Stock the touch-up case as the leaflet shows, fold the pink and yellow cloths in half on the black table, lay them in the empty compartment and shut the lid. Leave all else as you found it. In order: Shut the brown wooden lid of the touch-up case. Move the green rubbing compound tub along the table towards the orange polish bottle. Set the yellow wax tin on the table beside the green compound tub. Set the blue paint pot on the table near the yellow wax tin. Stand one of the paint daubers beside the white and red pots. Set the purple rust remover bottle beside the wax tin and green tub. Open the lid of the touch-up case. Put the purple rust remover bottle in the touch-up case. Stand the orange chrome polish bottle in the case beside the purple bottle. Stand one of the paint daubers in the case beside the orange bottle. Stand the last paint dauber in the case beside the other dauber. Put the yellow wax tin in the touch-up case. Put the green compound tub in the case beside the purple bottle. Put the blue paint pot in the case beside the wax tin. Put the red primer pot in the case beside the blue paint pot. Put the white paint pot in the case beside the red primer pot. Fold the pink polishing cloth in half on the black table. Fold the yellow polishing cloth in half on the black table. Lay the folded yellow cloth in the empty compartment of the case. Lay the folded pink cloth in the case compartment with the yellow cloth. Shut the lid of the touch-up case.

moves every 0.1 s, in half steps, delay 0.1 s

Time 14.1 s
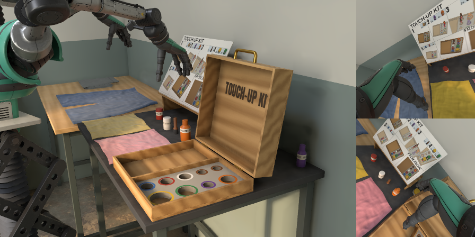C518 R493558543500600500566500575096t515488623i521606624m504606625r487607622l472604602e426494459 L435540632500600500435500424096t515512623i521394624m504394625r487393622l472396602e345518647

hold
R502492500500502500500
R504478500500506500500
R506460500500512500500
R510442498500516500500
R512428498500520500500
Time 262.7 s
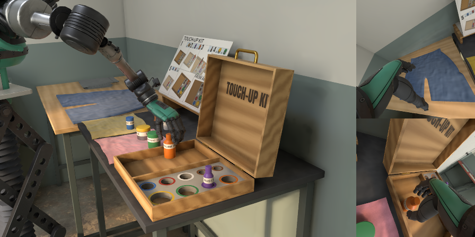C518 R490609525500600500591500458049t515514624i521578625m504580625r488581622l472583609e444513468 L366531681500600500433500425096t515512623i521394624m504394625r487393622l472396602e271511649

R500520500t500499500i500502500m500501500
R500518500t500498500m500501500
R500516502
R502512500
R502506500
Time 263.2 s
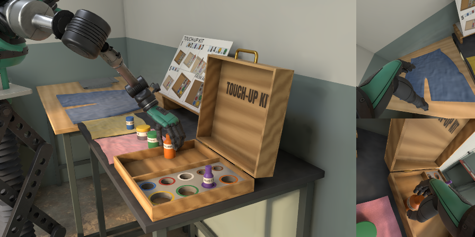C518 R489614525500600501591500458051t515514624i521580625m504580625r488581622l472583609e444515469 L366531681500600500433500425096t515512623i521394624m504394625r487393622l472396602e271511649

R500502500
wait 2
Rt500503500i500497500m500498500r500497500l500497500
Rt500508500i500492500m500492500r500492500l500492500
Rt500501500i500499500m500498500r500494500l500494500
Rt500507499i500498500m500499500r500494500l500495500
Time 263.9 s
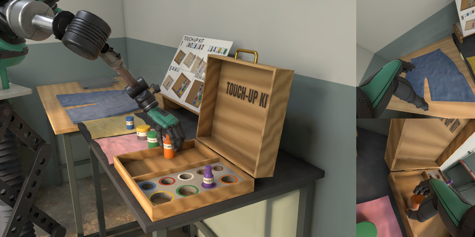C518 R490614525500600501591500458045t515516625i521577625m504577625r488578622l472579609e445516469 L366531681500600500433500425096t515512623i521394624m504394625r487393622l472396602e271511649

Rt501514497i500494499m500498499r500496500l500496500
Rt501521496i499489499m500494499
Rt501517496i499490498r500498500l500498500
Ri499489498m500494499r500497500l500498500
Rt501515497i500488498m500493499l500497500
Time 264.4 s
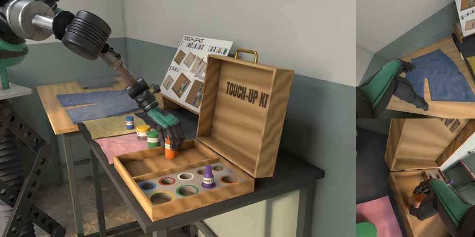C518 R490614525500600501591500458033t515526623i521573625m504574625r488571622l472573609e445516469 L366531681500600500433500425096t515512623i521394624m504394625r487393622l472396602e271511649

Rt501515496r500498500
Rt501516496
Rt501514497i499491498m500495499r500499500
Rt501511498i499492499m500496499
hold
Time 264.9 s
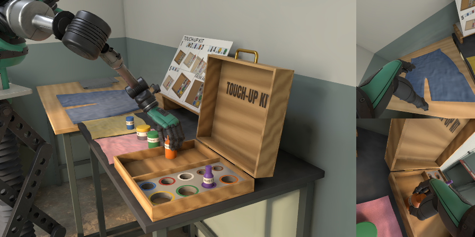C518 R490614525500600501591500458033t515525624i521572625m504573625r488568622l472570609e445516469 L366531681500600500433500425096t515512623i521394624m504394625r487393622l472396602e271511649

hold
R502496498
R504490494
R508484490
R510480488498500500500
R512480486
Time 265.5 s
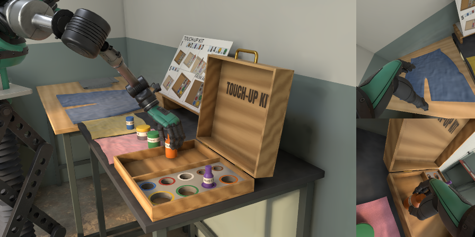C518 R490613524500600501591500458033t515525624i521572626m504573625r488568622l472570609e444515468 L366531681500600500433500425096t515512623i521394624m504394625r487393622l472396602e271511649

R517480482t501513497
R521482479500504500500t501515496i500490498m501495499
R525484477t501517495
R529488473500504500500i500489497
R529490473500504500500t501518495i499488497m500492498r500498500l500498500
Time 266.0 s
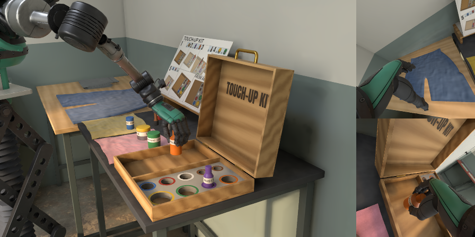C518 R495608520500600500590500457033t515525624i521572626m504573625r488568622l472570609e443510466 L366531681500600500433500425096t515512623i521394624m504394625r487393622l472396602e271511649

R529490473500506500500
R527490475
R527490475500504500500
R527490475500504500500
R527490475500506500500
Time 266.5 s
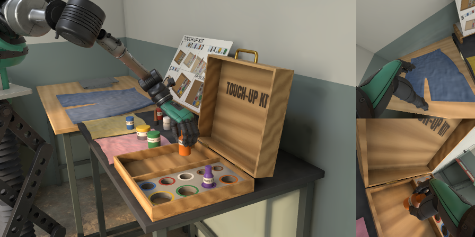C518 R502606513500600500589500453032t515525624i521572625m504573625r488566622l472568609e443508465 L366531681500600500433500425096t515512623i521394624m504394625r487393622l472396602e271511649

R525490477
R523492477500504498500
R519492481500504498500
R514494486
R508496492
